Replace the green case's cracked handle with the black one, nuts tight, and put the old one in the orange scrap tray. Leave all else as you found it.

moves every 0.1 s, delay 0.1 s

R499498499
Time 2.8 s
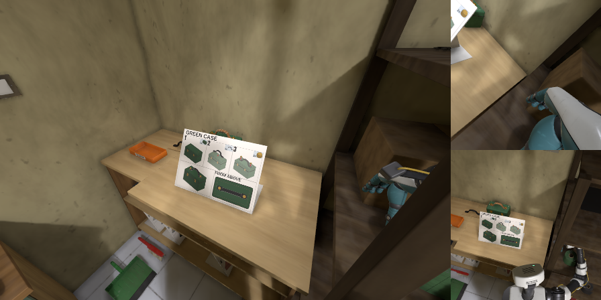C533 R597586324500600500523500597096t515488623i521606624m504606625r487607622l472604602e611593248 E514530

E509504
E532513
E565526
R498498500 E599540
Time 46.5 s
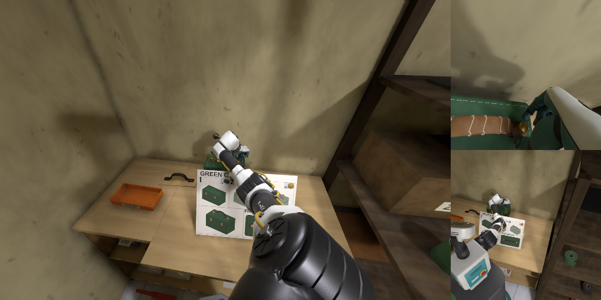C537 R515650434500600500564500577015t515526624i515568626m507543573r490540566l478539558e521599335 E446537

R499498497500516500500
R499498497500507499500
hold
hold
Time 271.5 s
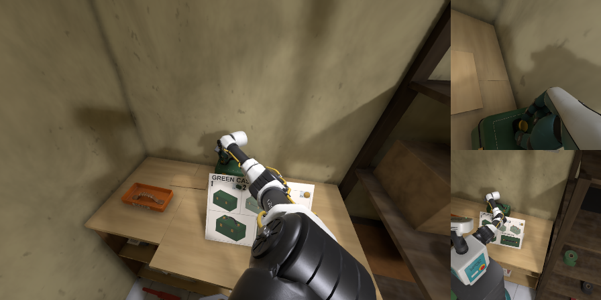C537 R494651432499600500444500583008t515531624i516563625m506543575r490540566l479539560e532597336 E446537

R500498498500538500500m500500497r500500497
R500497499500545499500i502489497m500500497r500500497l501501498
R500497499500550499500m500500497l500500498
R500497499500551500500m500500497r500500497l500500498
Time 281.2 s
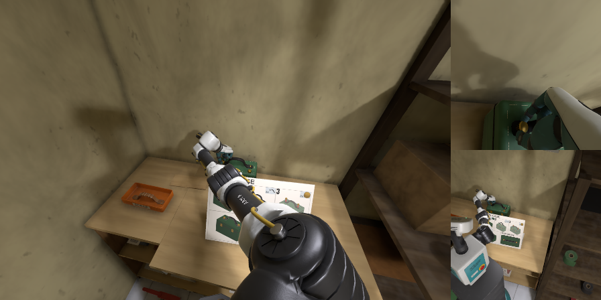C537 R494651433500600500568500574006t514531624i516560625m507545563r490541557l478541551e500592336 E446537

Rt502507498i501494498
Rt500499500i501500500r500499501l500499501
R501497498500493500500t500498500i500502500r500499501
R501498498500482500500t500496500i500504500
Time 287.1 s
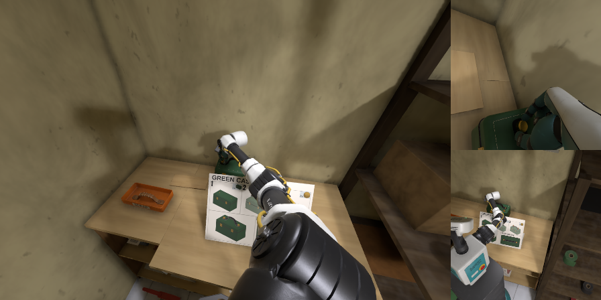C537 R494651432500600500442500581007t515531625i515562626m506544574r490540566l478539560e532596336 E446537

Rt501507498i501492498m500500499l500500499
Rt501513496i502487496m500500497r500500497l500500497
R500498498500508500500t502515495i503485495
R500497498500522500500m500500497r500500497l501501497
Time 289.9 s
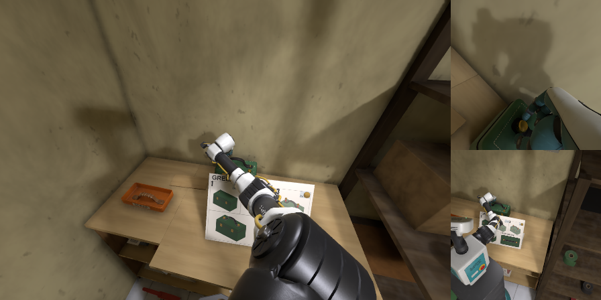C537 R494651432501600499491501600013t514526624i516566625m507543569r490541560l478540555e526602333 E446537

R500498499501462501500m500500502r500500502
R501497499501476501500m500500502r500500502l500500502
R500497499500489501500
Rr500500502
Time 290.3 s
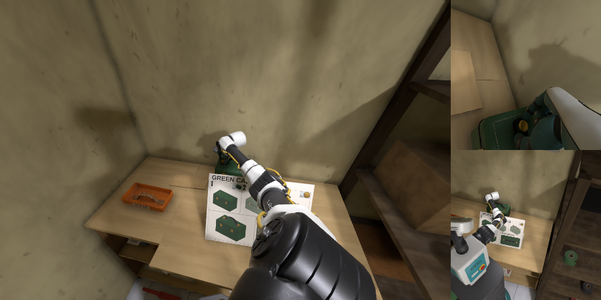C537 R494651432500600501444500583014t515526624i515567625m506543573r490540564l479538558e532597336 E446537

Rl500501501
hold
Rt500510500i501490500
R500498498500501500500t501504499i501496499
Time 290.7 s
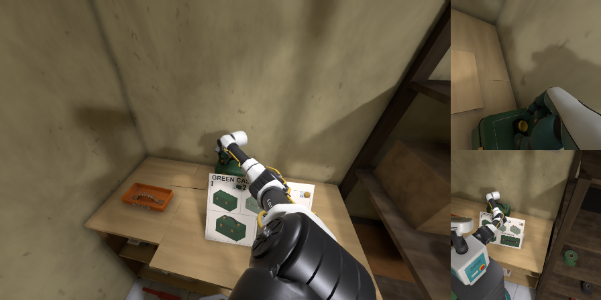C537 R494651432500600500442500581014t515527624i515568625m506543574r490540566l478539559e532596336 E446537

Rt500503500i500496500
Rt500502499i500496499
Rt501508498i501491498m500500498r500500498l501500499
R500498498500501500500t501513497i502486496m500500497r500500497l501500497
R501498498500508500500t501514496i502485495m500500497
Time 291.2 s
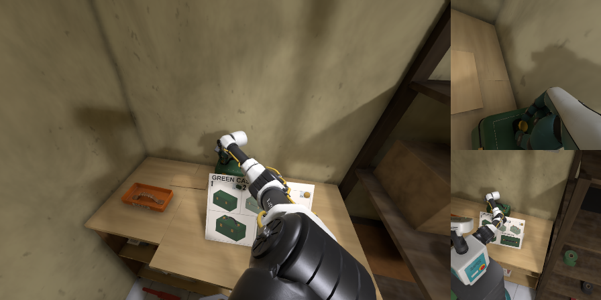C537 R494651432500600500442500582007t515531624i515562625m506543573r490540565l479539559e532597336 E446537

R500497498500522500500m500500497r500500497
R500498498500533500500m500500497r500500497l501500498
R500498498500541500500t501509497i501491497m500500497l501501498
R501498498500547500500t503507498i501492498m500500497r500500497l500501498
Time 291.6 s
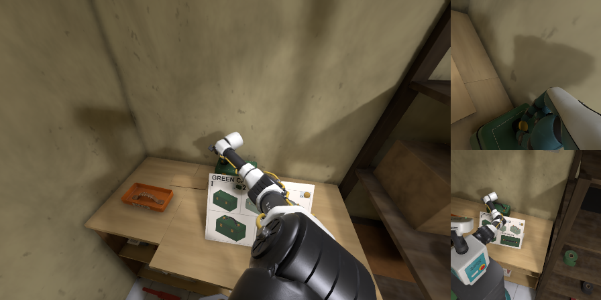C537 R494651432500600500470500595005t513532624i515561625m506543569r490540562l479539556e531600334 E446537

R500498498500551500500t503505499i501494499m500500497r500500497l500500498
R500498498500551499500t503507498i501493498m500500497l500500498
R500498498500544499500t502509498i501491497m500500497r500501498l500501498
R500498499500535499500t502511497i501490497
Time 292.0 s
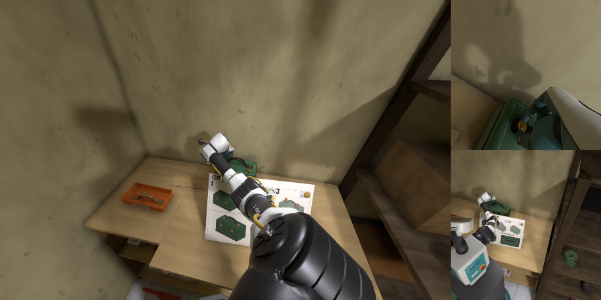C537 R494651432499600500534500594006t514531624i516560625m506544566r490540559l479540553e518602332 E446537

R500497499500529499500t503512497i502489497m500501498r500501499l500501499
R500497498500526500500t503514496i502489496r500501499l500501499
R500497498500517500500t504515496
R500497498m500501499r499501499
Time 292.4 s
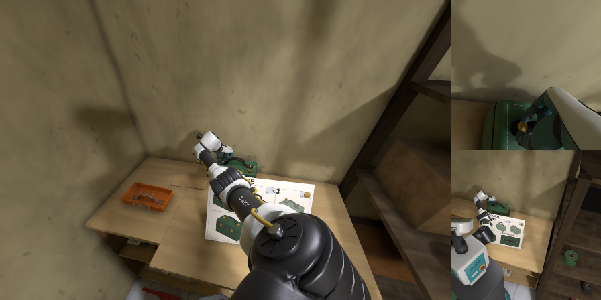C537 R494651433500600500567500574006t513531624i516559625m507544564r490541557l478541552e502594336 E446537

Rr499501499
hold
hold
R500497498t503508498i501494498
R500497498500498500500t500501500i500499500
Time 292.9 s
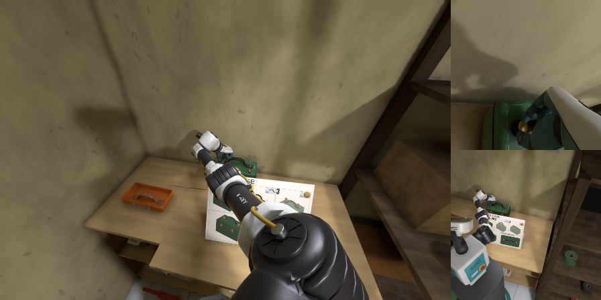C537 R494651433500600500569500572006t513532624i516560625m507545563r490542556l478542551e499591336 E446537

R500497498500490500500t500498500i500502500
R501497498500481500500t500496500i500504500
R501498497500475501500t501496500
R501498497500471501500t500497500
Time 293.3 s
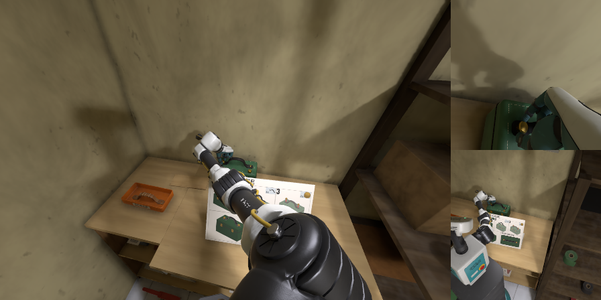C537 R494651433500600500557500582011t513529624i516563625m507545563r490542556l478542551e504596335 E446537

R500498498500463500500t501499500i500502500m500499504r500498502l500499501
R500498498500455500500i499502500m500499506r500498506l500500503
R500497498500450501500t501500500i499502500l500499503
R501497498500449501500m500501504l501497504
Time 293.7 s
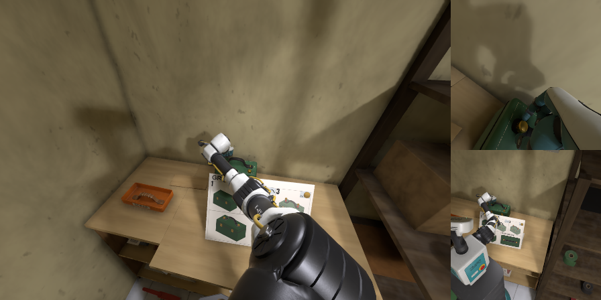C537 R494651432501600500509500600013t514527624i516566625m507544567r490540560l478541553e520603332 E446537

R501497498501452501500t501499500i500501500m500501504r500500502l501498505
R500497498501457501500m500500502r500500502
R500497499500468501500m500500502r500500502
R500497499500483501500m500500502r500500502l500500502
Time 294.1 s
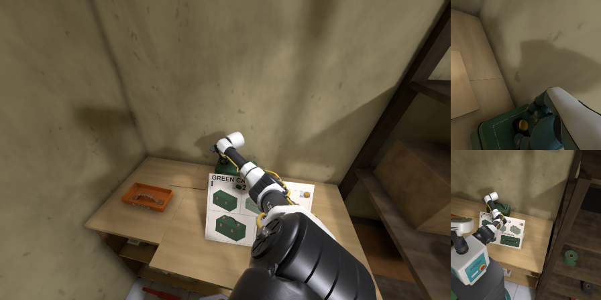C537 R494651432501600500450500587015t515526624i515567625m507545571r490540564l479539558e532599334 E446537

R500497498500494501500r500500502
hold
Rm499499501
R500498498t500505500i500495500m499499502
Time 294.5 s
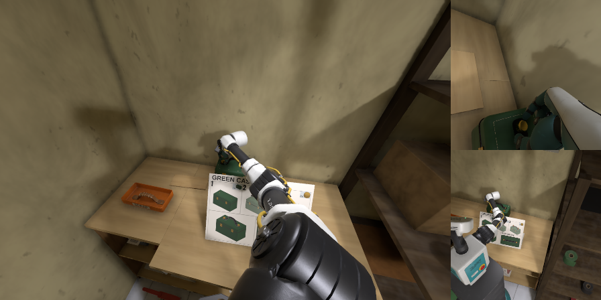C537 R494651432500600500442500581015t515526624i515567625m507545573r490540566l478539560e533597336 E446537

Rt500502500i500497500
R500499499500501500500t501506499i501495499m500500499r500501499l501500499
Rt500504500i500496500m501500500r500501500l501500500
hold
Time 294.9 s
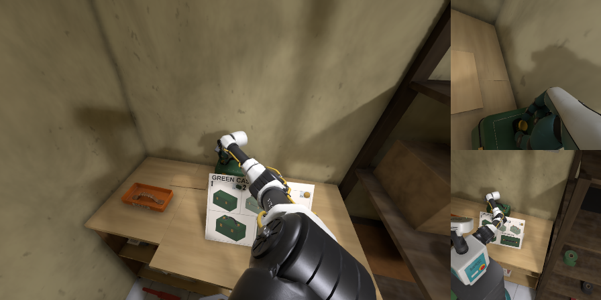C537 R494651432500600500442500582009t515530624i516563625m506544573r490540565l479539559e532597336 E446537

Rt500498500i499501500m500500501r500500501
R500498498500503500500t500504499i500497499m500500499r500500499l500500499
R500498498500515500500t501509497i501491497m500500497r500500497l500500497
R500498498500528500500t501512496i502489496
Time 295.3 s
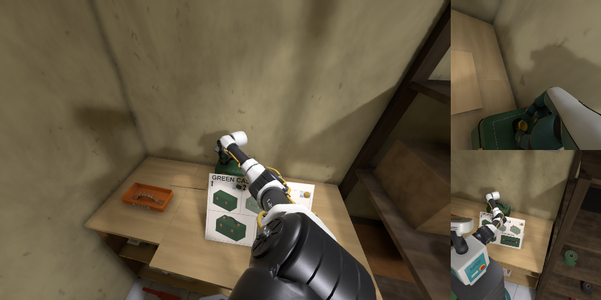C537 R494651432500600500445500584007t515531624i515562625m507544574r490541565l479539559e532597336 E446537

R500498498500537500500m500500497r500500497
R500497498500544500500t502512497i502488496m500500497r500500497l501501497
R499497499500549499500m500500497
R499497499500551499500m500500497r500500497
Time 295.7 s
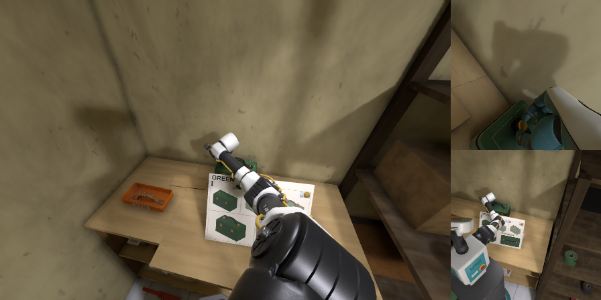C537 R494651432499600500493500600006t515532623i516561624m507544570r490540561l479540556e528602333 E446537

R499497499500547499500m500500497r500501497l500500498
R500498499500539500500
R500498499500531500500t502513496i501490497m500500497r500501497l500500498
R501497499500527499500
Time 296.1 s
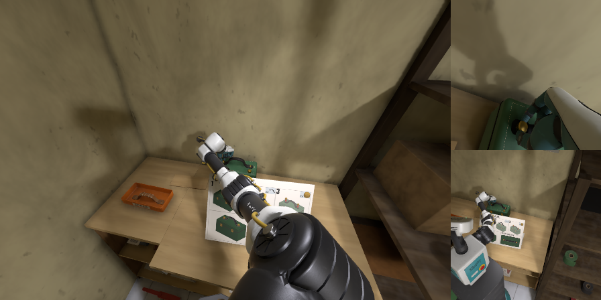C537 R494651433499600500550501587006t514531624i516560624m507544566r490541558l479540553e511600333 E446537

R500497498500522499500
R500497498500513499500t503514496m500501498r500501499l500501499
hold
hold
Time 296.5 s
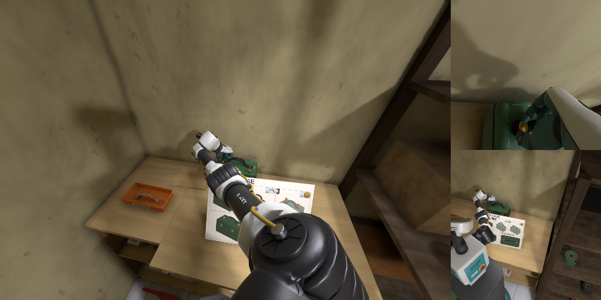C537 R494651433500600500569500572006t514531624i516560625m507544564r490542557l478540552e499591337 E446537

hold
Rt503508498i501494498
R501497498500498501500t500501500i500499500
R501497498500490501500t500498500i500502500
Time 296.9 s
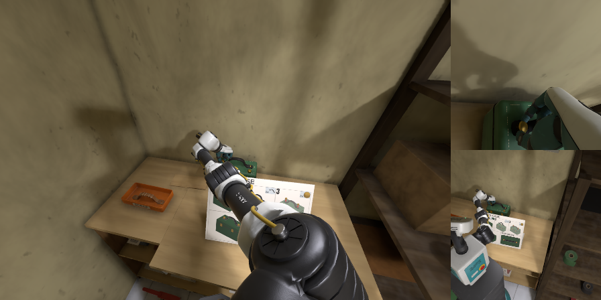C537 R494651433500600500569500572007t514531624i516561625m507545563r490542556l478541551e498590337 E446537

R501498498500481500500t500496500i500503500
R501498498500476500500
R501498497500473500500
R500497497500464501500t501499500i500502500m500500502r500498503l500499503
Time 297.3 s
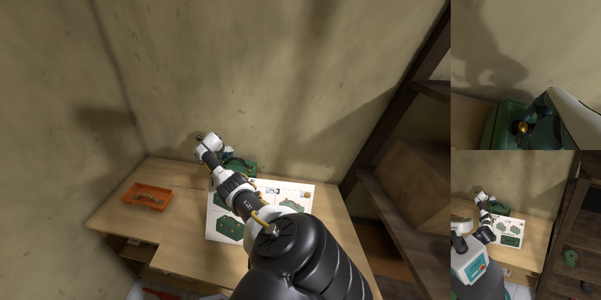C537 R494651433500600500550500587012t513527624i516564625m507545563r490542556l478541551e507598334 E446537

R500498497500455501500i499503500m500499507r500498506
R500497498500450501500m499499508r500500505l501498504
R500497498500450501500i500502501m499499507r500500503l501499505
R500497499501453501500m499500505r500500502
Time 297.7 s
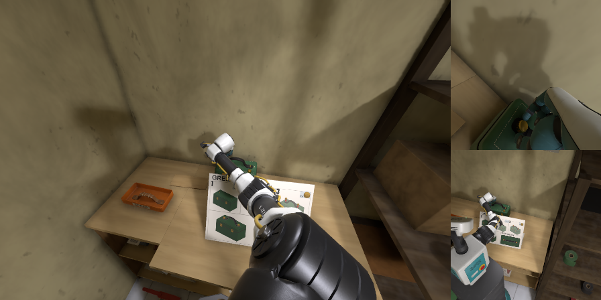C537 R494651432500600499493501600013t514527624i515567625m506544570r490541562l479539555e524603332 E446537

R500497499501458501500m500500502r500500502
R500498499501466501500m500500502r500500502l500500502
R500497499500480501500r500500502
R500497498
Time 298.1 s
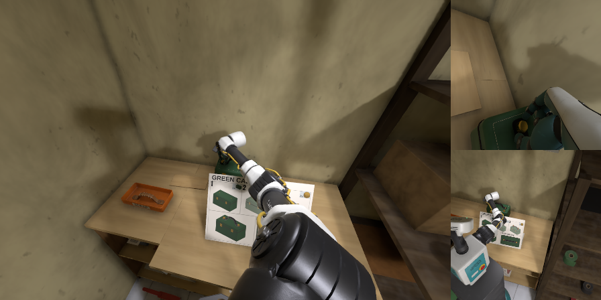C537 R494651432500600501444500583014t514527624i516568626m506543573r490541564l479539559e532598335 E446537

Rr500500502
hold
Rt501502501i500496500
Rt501509501i500494500
Rt501507501i500494500
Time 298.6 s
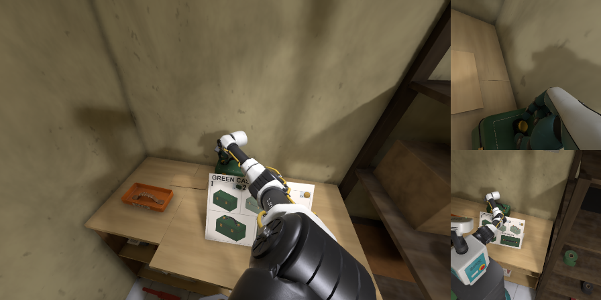C537 R494651432500600500442500582013t514527624i516567626m506543574r490541566l479539560e532596336 E446537

R501498498t500506500i500494500
Rt500504498i500496499
R500499498500501500500t500510497i501491497m500500499r500500498l500500499
R500499498500502500500t501515495i502486495m500500497r500500497l501500497
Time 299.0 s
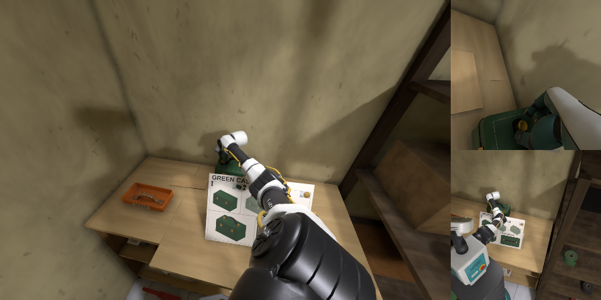C537 R494651432500600500442500582007t515531625i515563626m506543574r490541566l479539560e532596336 E446537

R500498498500512500500
R500498498500525500500t501512497i502490497m500500497r500500497
R500498498500535500500t500507498i501494498m500500497r499500497l501500497
R500498499500543499500t501507498m500500497
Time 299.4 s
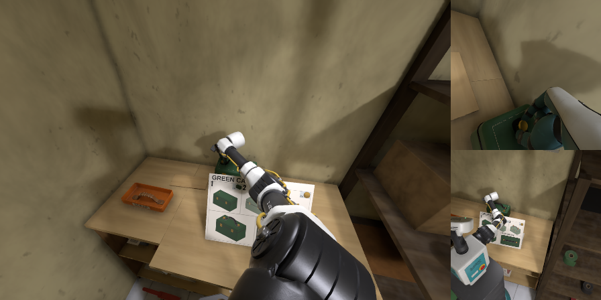C537 R494651432499600500461500592005t514533625i516562626m506544571r491541562l479539557e532599335 E446537

R500498499500548499500t502509498i501492498m500500497r500500497
R499498499500551500500t503510497i501491497m500500497r500501497l500500498
R499498499501550500500t503512497i501490497m500500497
R500498499500542499500t503514496i501489497m500500497r500501497l500501498
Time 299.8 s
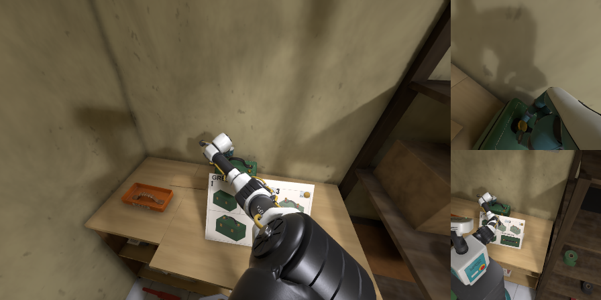C537 R494651433499600500523501597005t514532625i516561625m506544567r490541559l479539554e521603332 E446537

R500497499500533499500t504516495i502488496m500500497
R500497499500527499500t504517495m500501498r500501498l500501499
R500497499500523500500t505516495m500501498l500501499
R500497499500514500500r499501499
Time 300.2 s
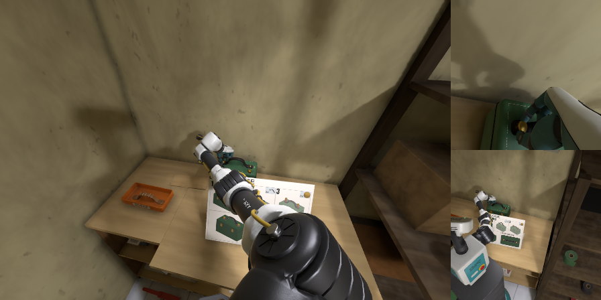C537 R494651433500600500562500578005t513532625i516560625m506544564r490542557l479540552e505596335 E446537

R500497498500506500500r499501499l500501499
R500497498
hold
hold
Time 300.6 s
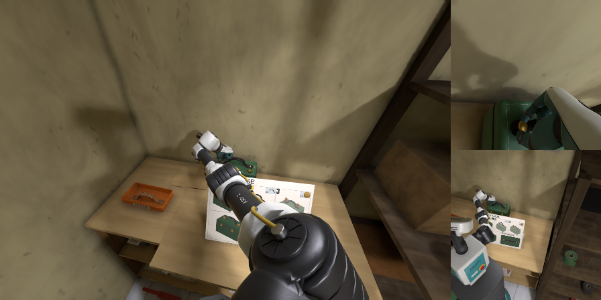C537 R494651433500600500569500572006t513532625i516560625m506545563r490543556l478541551e499591337 E446537

Rt505514496i501490497
R500497499500498500500t502507499i500495499
R500497499500490500500t500499500i500501500
R501497498500481501500t500497500i500502500
R501498498500474501500t500496500i500504500
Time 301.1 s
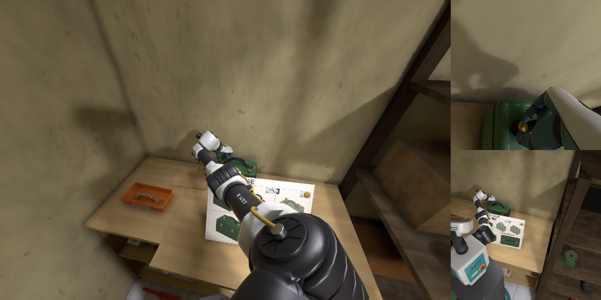C537 R494651433501600500566500575007t512531625i516561625m506545563r490543556l478541551e500592336 E446537

R501497498500471501500t502495500i500506500m500500502r500499502l500499502
R500497497500463500500t502496499m500499507r500498506l501498505
R500497497500455500500i499503500m500500506r500499505l500499504
R500498497500450500500t501500500m500500506r500499503
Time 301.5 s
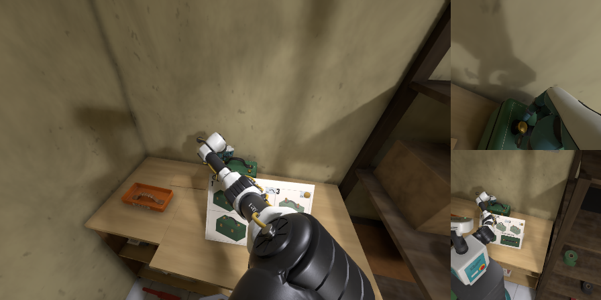C537 R494651433500600500533500595015t514526625i516567625m506544565r490541558l478540553e515602333 E446537

R501497498500449501500m500500502r500500502l500500502
R500497498500452501500m500500502
R500496499501457501500m500500502r500500502
R500497499501467501500r500500502l501500502
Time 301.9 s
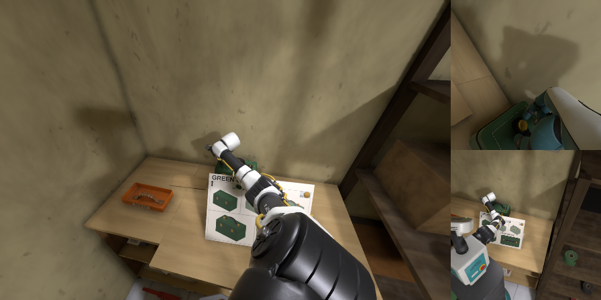C537 R494651432501600500468501595015t515526625i515568625m507544570r490541562l478539556e530600334 E446537

Rm500500502r500500502
R500497498500494501500m500500502r500500502
Rr500500502l500500502
Rm500500502
